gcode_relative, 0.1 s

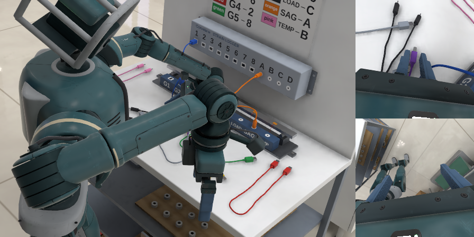R 311 -366 412, 0 0 -100, 0 -100 0, 110. L 305 515 30, -75 6 -66, 7 100 1, 23. Base. Camera 171 -1109 1090, 9 82 -56, 100 -5 8

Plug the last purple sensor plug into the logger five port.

T2 G91 G1 X0.8 Y0.0 Z-2.6
